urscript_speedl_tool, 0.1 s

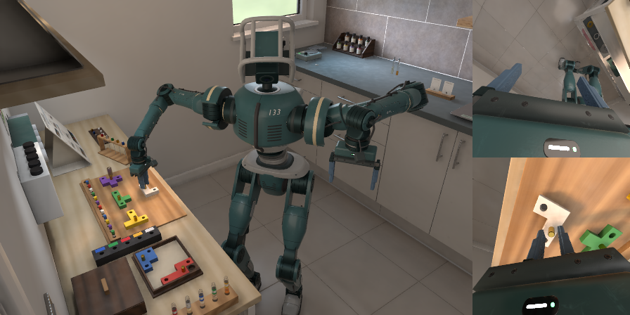R -461 962 1422, 0 100 0, -30 0 -95, 26. L 319 658 946, 0 100 0, -92 0 40, 110. Base. Camera 1013, -2 51 86, 100 4 0

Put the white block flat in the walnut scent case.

speedl(in_tool([-0.004, -0.003, 0.015, 0.00, 0.00, 0.00]), a=5) # right
rq_move(196) # right
speedl(in_tool([0.000, 0.000, 0.000, 0.00, 0.00, 0.00]), a=5) # left
rq_move(0) # left
set_base([0.000, 0.000, 0.00])
